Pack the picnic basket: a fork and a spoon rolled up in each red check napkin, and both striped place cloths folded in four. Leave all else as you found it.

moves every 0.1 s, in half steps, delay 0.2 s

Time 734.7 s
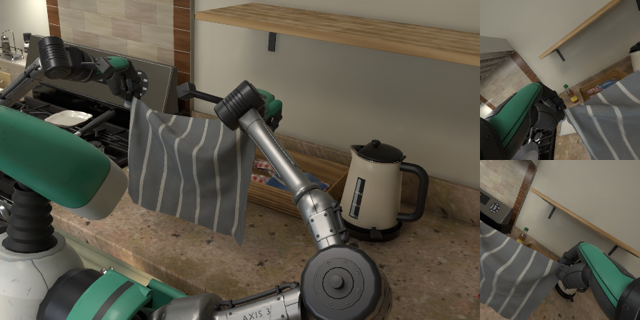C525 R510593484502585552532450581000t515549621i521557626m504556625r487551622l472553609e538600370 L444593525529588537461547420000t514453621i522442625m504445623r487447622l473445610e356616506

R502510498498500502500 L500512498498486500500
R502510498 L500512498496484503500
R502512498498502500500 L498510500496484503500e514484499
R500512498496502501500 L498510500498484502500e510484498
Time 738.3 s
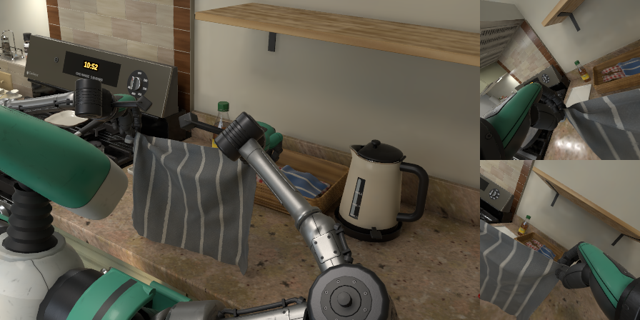C525 R511610481502589546535456583000t515549621i521557626m504556625r487551622l472553609e540605367 L444614524511591539490540409000t514453621i522442625m504445623r487447622l473445610e357606504

R511514512 L511518512500502500500
R511514516498500500500 L511516516498504500500
R513514516 L512516518
R513514516498500500500 L512514518498502498500
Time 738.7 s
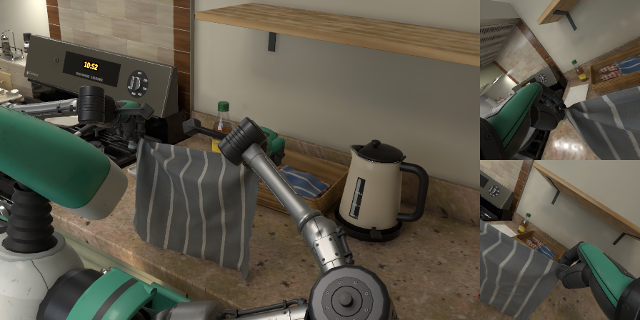C525 R513613483502589545535457583000t515549621i521557626m504556625r487551622l472553609e541606368 L446618526512591539488540409000t514453621i522442625m504445623r487447622l473445610e357608504

R514514518498500500500 L513516516498502498500
R514516518498500502500 L513516516498502500500
R514518518498500502500 L514516518498502500500
R514518520498500500500e498494511 L514518520496502501500
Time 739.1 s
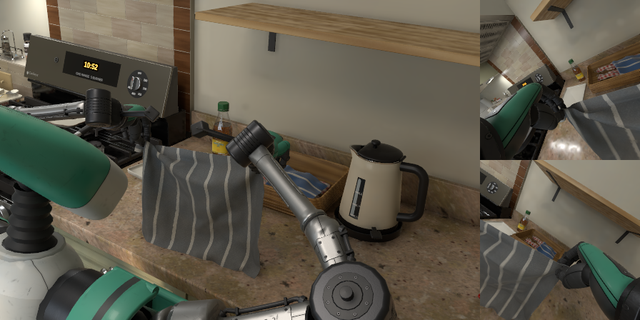C525 R516616487502590544535459584000t515549621i521557626m504556625r487551622l472553609e541607370 L449622529513592537486538409000t514453621i522442625m504445623r487447622l473445610e358610505

R513520522498500500500 L515522521496504501500e502502502
R513522522498500500500 L513524524
R515522521498500500500 L513522522498502500500
R515526521496500501500 L515524521498504500500
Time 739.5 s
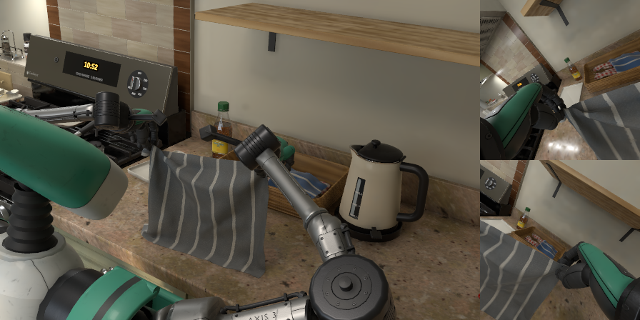C525 R519620491501591542536460585000t515549621i521557626m504556625r487551622l472553609e541606372 L452626534513593534484536408000t514453621i522442625m504445623r487447622l473445610e359611506

R515524521 L515524523498504498500
R515524521498502500500 L513524522498502498500e508522509
R513522522498502500500 L513524522498502500500e512518508
R513522522498500500500 L513522522498502500500
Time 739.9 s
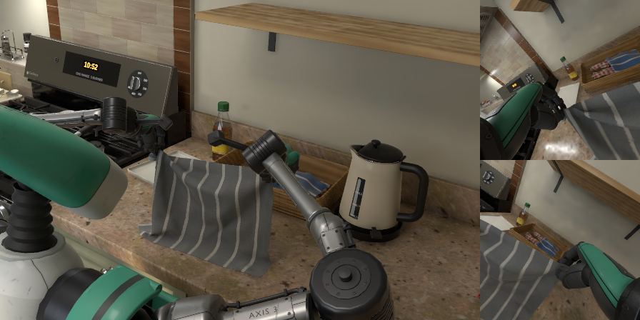C525 R522626496500592540536463585000t515549621i521557626m504556625r487551622l472553609e542607376 L455631539514594532482534408000t514453621i522442625m504445623r487447622l473445610e360613507

R515524521498500500500 L513522524498502500500
R514524520498500502500 L515524521498504500500
R515524521498500502500 L515524521498504500500
R515522521496500501500 L515522521498504498500
